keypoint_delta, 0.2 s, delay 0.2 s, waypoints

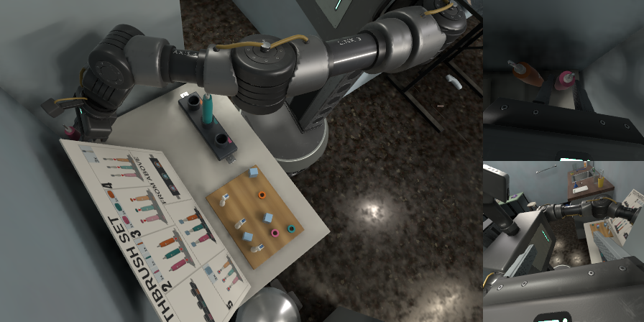R 2 212 677, 64 35 -68, -74 5 -67, 110. L -308 624 272, -55 80 -21, -36 0 93, 36. Base. Camera 1500, 11 93 34, 99 -12 0

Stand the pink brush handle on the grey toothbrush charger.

R500500500 L496507497498500501498501500
